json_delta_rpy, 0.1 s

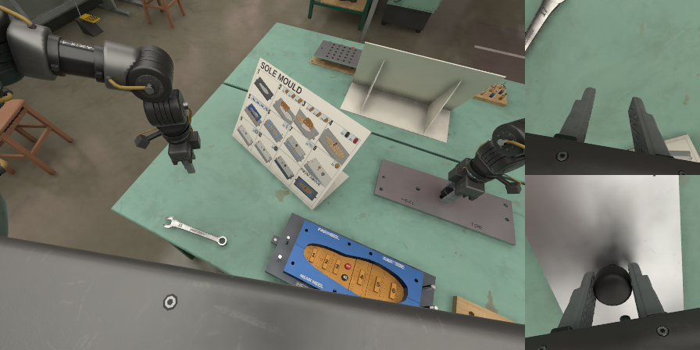R 549 -521 836, -1 0 -100, -96 27 1, 35. L 473 274 947, 0 0 -100, 96 29 0, 38. Base. Head 9 59. Camera 121 8 1515, 51 8 -85, 15 -99 0

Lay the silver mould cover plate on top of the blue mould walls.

{"right": {"position": {"x": 0.1, "y": -0.1, "z": 15.6}, "grip": 0.00}}
